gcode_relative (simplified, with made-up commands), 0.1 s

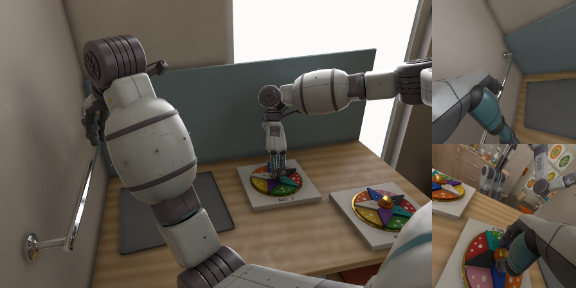R 589 -433 71, -1 2 -100, -55 83 2, 34, tips 22 31 153, 34 84 155, 9 85 155. L 723 70 361, 0 0 -100, -100 0 0, 119, tips 21 14 152, 30 -130 154, 6 -130 154. Base. Camera 104 377 723, 60 -63 -50, -74 -67 -5

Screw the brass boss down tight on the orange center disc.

T1 G91 G1 X0.0 Y0.0 Z0.0 A0.0 B0.0 C0.0 S23.8
T1 M100 (thumb) 0.0 1.0 0.0
T1 M100 (index) 0.0 -1.4 0.0
